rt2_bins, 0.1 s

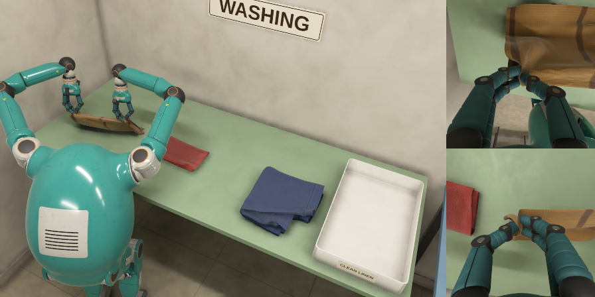R 485 -33 139, -15 2 -99, 10 99 0, 0, tips 0 -11 145, 12 5 146, -12 8 146. L 515 220 137, -16 1 -99, -11 -99 1, 0, tips 0 7 146, 12 -8 147, -12 -7 146. Base. Camera -1011 -591 1297, 75 4 -66, 8 -100 3

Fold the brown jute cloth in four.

0 121 129 124 128 128 128 255 128 128 128 128 128 128 128 128 128 121 129 125 128 128 128 255 128 128 128 128 128 128 128 128 128 128 128 128
